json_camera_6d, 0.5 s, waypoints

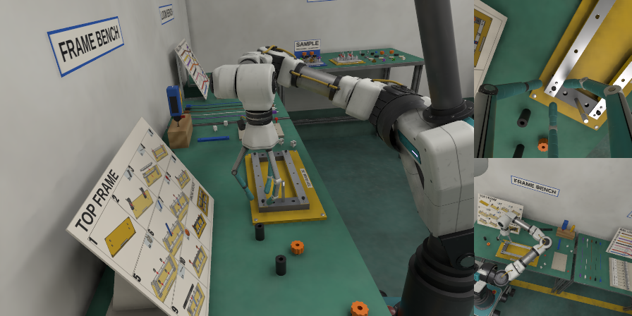R 65 96 823, 7 88 46, 100 -7 -1, 42, tips 0 -28 200, 23 13 200, -24 14 200. Base. Camera 510, -7 -89 -46
{"arm": {"position": [0.065, 0.096, 0.823], "rotation": [-0.029, -0.462, 0.887, 0.997, -0.075, -0.007], "gripper": 0.042, "thumb": [0.000, -0.028, 0.200], "index": [0.023, 0.013, 0.200], "middle": [-0.024, 0.014, 0.200]}, "base": [0.000, 0.000, 0.000]}

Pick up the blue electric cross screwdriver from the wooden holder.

{"arm": {"position": [0.038, -0.013, 0.813], "rotation": [0.316, -0.458, 0.831, 0.946, 0.089, -0.310], "gripper": 0.066, "thumb": [0.000, -0.040, 0.200], "index": [0.034, 0.020, 0.200], "middle": [-0.034, 0.019, 0.200]}, "base": [0.000, 0.000, 0.000]}
